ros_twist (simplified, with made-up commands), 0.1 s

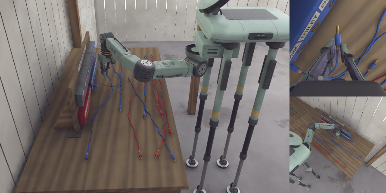R 760 -149 71, 11 -14 -98, -78 -63 0, 12. Base. Camera 605 1427 938, -5 -83 -56, -100 5 1

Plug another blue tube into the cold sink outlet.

twist: {linear: {x: -0.028, y: 0.077, z: 0.026}, angular: {x: -0.02, y: -0.02, z: 1.11}}
gripper: {position: 0.000}
cmd_vel: {linear: {x: 0.000, y: 0.000}, angular: {z: 0.00}}
